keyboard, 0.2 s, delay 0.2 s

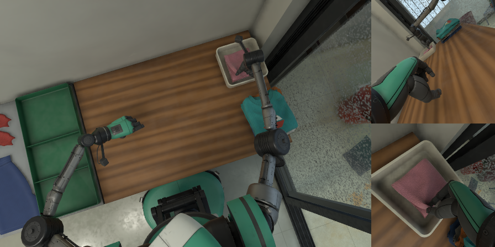R 256 1112 429, -39 90 -19, 77 43 48, 0, tips 15 35 126, 17 52 126, 7 44 65, -10 42 57, -22 41 52. L -207 1070 156, 35 91 21, -85 41 -34, 21, tips 15 -21 125, 15 -72 125, 6 -43 75, -10 -40 66, -22 -39 60. Base. Camera 1164, 0 99 17, 100 0 0

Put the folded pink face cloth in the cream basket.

R> r1 j1
